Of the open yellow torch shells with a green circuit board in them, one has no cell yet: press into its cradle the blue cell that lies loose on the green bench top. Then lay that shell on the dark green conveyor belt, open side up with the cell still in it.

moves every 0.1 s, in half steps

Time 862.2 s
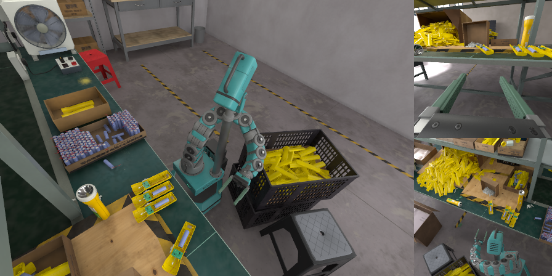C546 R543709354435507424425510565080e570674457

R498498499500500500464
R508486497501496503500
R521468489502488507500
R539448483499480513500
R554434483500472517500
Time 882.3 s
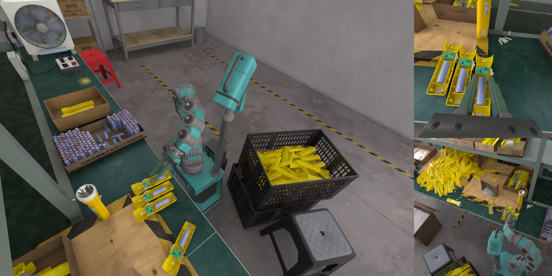C546 R456692367439561449436500577024e485639461

hold
hold
hold
hold
hold
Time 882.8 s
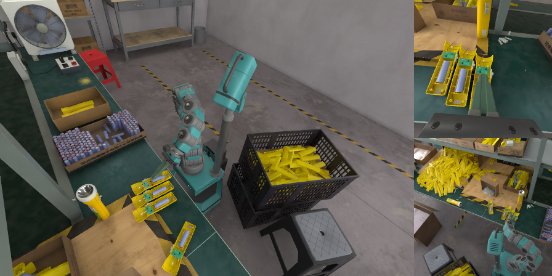C546 R456692367439561449436500577000e485639461

hold
hold
R500504500
R500510500
R499512502e495506502
R500510504
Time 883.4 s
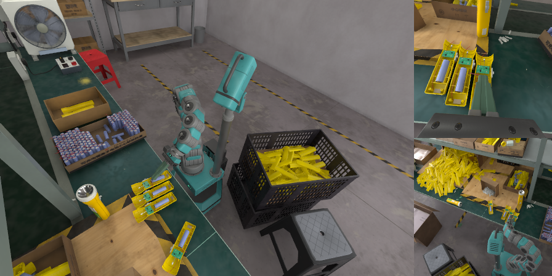C546 R457694367439561449436499576000e485640461

R501512503
R501510503
R501510503
R501508503
R501510503
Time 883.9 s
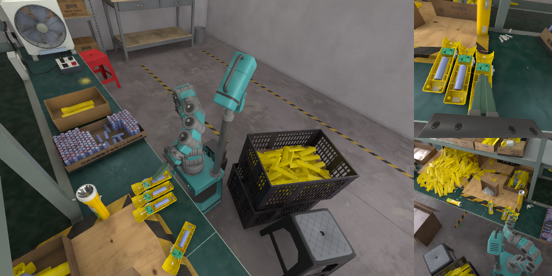C546 R457696367439561449436500577000e486640461

hold
hold
hold
R510496508501500496540
R521488517501500496540
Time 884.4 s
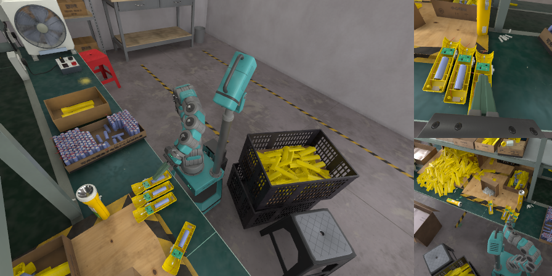C546 R458696368439561449436500577000e486640462

R537490532501502496540
R550502543501502496540
R547508540501502498540
R531508530501504498540
R518504516503502499540
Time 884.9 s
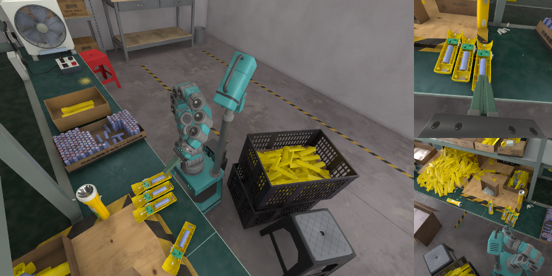C546 R468696377439562450437501578004e489640468

R507502505503500499540
R500500500500500500540
R498500499500500500534
hold
hold
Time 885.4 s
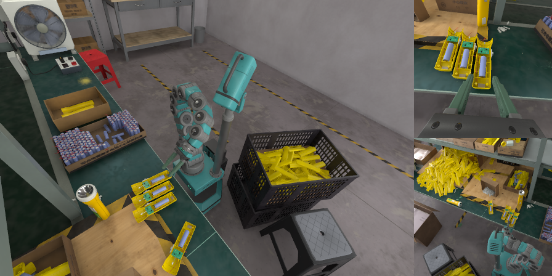C546 R469696378440562450437500578049e489640468

hold
R503506499
R506512500502500501500
R504510500
hold
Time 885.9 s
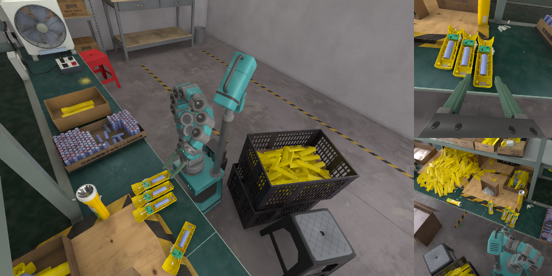C546 R470698378439562451437500578056e490640467

hold
hold
R497508501
R498516499
R496518499
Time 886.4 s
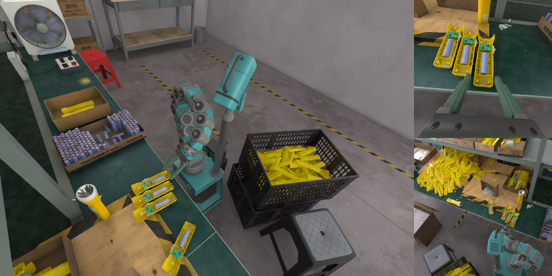C546 R470700377439562451437500578056e491641466

R496516500
R497510501
hold
hold
R498500499500500500460
R497500501500500500460
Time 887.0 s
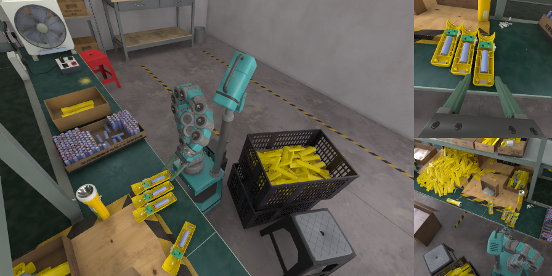C546 R470702377439562451437499578056e492641466

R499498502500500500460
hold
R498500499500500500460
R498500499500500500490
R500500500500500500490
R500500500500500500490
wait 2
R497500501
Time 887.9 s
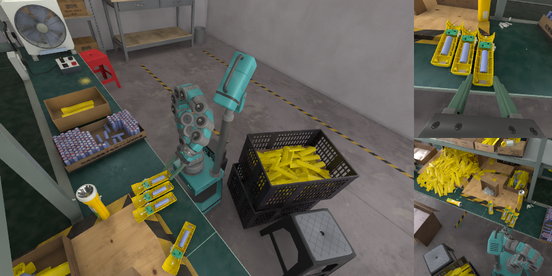C546 R470702377439562451437499578046e492641466

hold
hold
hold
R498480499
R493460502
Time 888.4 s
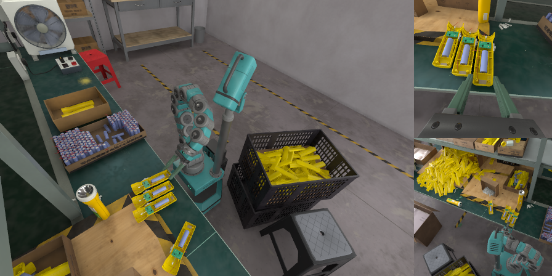C546 R470699377439563451437499578046e491641466

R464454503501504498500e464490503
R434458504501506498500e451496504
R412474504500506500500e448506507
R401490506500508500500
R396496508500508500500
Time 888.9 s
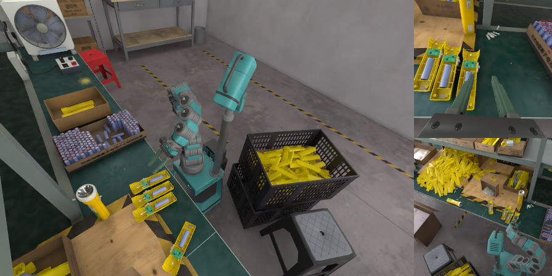C546 R449692378438565455441500581037e478641468

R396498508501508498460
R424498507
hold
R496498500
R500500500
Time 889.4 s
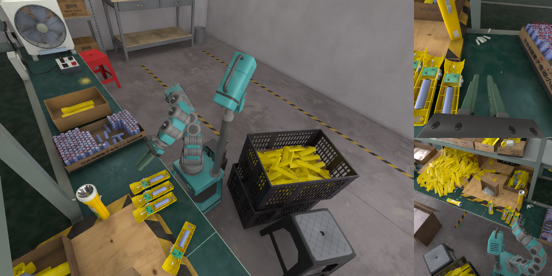C546 R437692379437565457444500583014e471644469

hold
hold
R520500499499498502540
R541502499497498503540
R565504498496496505540
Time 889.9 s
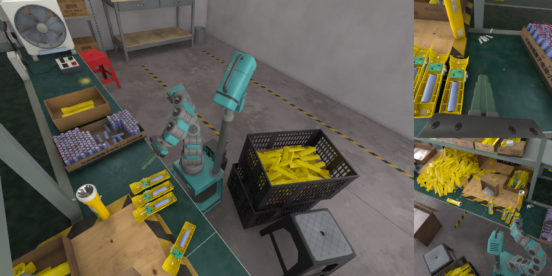C546 R443692379436563456443500582000e474644470

R581504495495494507540
R586508495493494506540
R583512496494496504540
R574516497495496502540
R559516497497496503500
